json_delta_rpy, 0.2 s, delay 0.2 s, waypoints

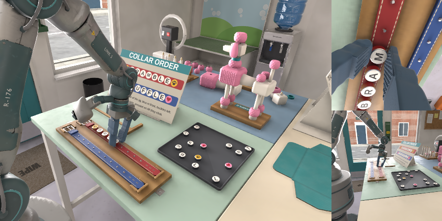R 419 114 855, -23 0 -97, -97 0 23, 22. Base. Camera 44 -446 1370, 66 56 -50, 66 -75 4

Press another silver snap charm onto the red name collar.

{"arm": {"position": {"x": -0.3, "y": -0.5, "z": -9.8}, "rotation": {"roll": 0.3, "pitch": -0.7, "yaw": 0.0}, "grip": 0.14}, "base": {"forward": 0.2, "left": -0.7, "turn_left": 0.0}}
